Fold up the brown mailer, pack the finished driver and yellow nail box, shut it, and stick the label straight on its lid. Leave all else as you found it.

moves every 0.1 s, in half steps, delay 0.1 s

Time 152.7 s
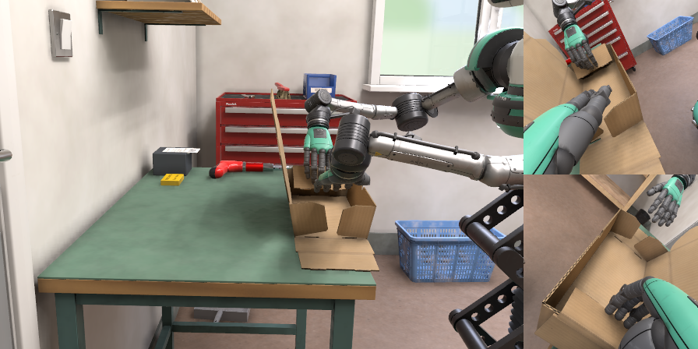C513 R547578575500600499498499400050t515514625i521579626m504581625r488575622l472575609e619538636 L551575481519596523507522403030t556396574i527357597m504347602r482355597l460378585e621542438

L494514557536502482500
L494514557536502482500
Rt500510499 L496514553533502485500
L498510534520500491500
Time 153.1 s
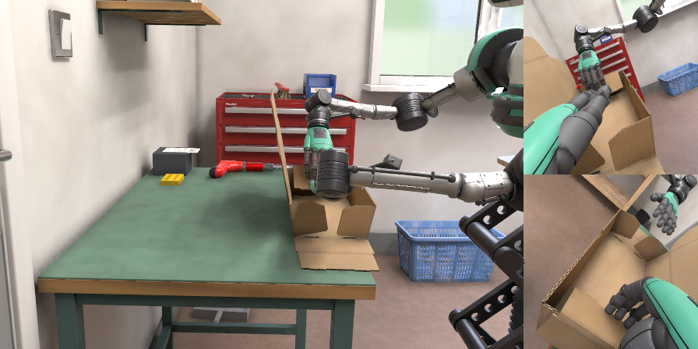C513 R547578575500600499498499400050t515514625i521579626m504580625r488575622l472575609e619539636 L550578493531584546510545411030t556396574i527357597m504347602r482355597l460378585e616546448

hold
hold
hold
hold
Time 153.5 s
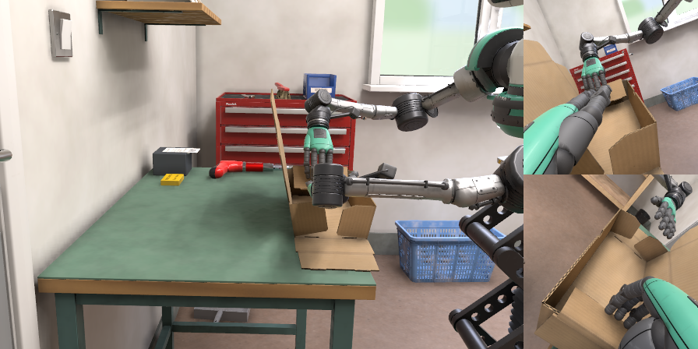C513 R547578575500600499498499400050t515514625i521579626m504580625r488575622l472575609e619539636 L550578495532582548511547413030t556396574i527357597m504347602r482355597l460378585e616547449

R502500501
R503498502 L501498498
R505498503
L503498499
hold
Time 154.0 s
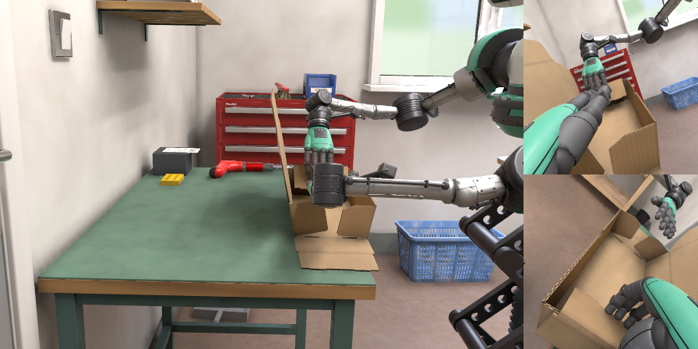C513 R548578576500600499498499400050t515515625i521579626m504580625r488575622l472575609e620539636 L550578495532582548511547412030t556396574i527357597m504347602r482355597l460378585e616547449

R500500500r500499500
L500502500
L499518502
L498536503500502500500
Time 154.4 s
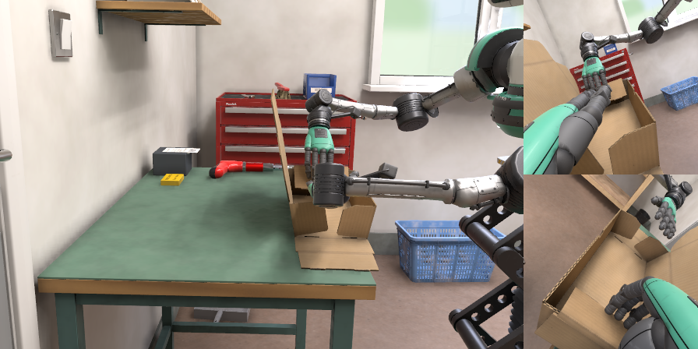C513 R548578576500600499498499400050t515515625i521579626m504580625r488575622l472575609e620539636 L550579495532582548511547412030t556396574i527357597m504347602r482355597l460378585e616547449

L499540502500504500500
L501532498500504500500
L508522495500508500500
L513516494500512500500
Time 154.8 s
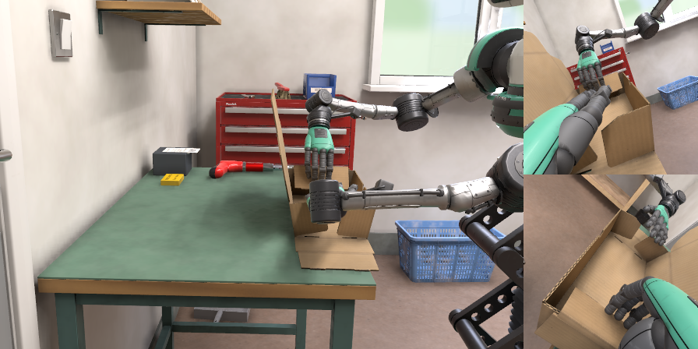C513 R548578576500600499498499400050t515514625i521578626m504580625r488575622l472575609e620539636 L550586495534582547508548412030t556396574i527357597m504347602r482355597l460378585e614547452

L517514491500514500500l501501501
L517514491500514500500l501501501
L513510494498510499500l500501501
Ll500501502
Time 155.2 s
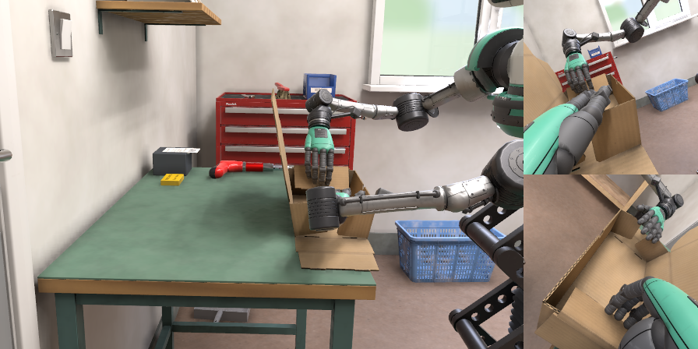C513 R548578576500600499498499400049t515515625i521578626m504580625r488575622l472575609e620539636 L553588493537582545499548412030t556396574i527357597m504347602r482355597l461376583e612546454

L503504499
Ll500501502
Rt499507499i500497499m500496499 L503502499
R501498498t500503500i500499500m500499500 L501488498l499502503
R502496497t500499500i500501500m500501500r500501500 L498472496l499503504
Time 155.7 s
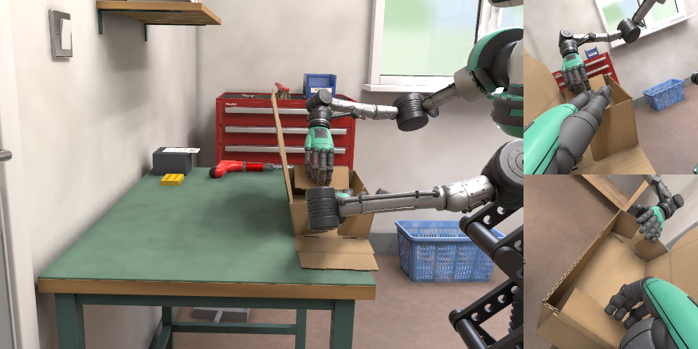C513 R548578576500600499498499400050t515514625i521578625m504580625r488575622l472575609e620539636 L553587493537582544499548412030t556396574i527357597m504347602r482355597l460376584e612546453

R502494497t500499500i500502500m500502500r500502500l500502500 L496462491500494496500l500503504
R502494497 L498462487502486489500l500501501
L505470484503478483500l500499499
L508474484505474480500
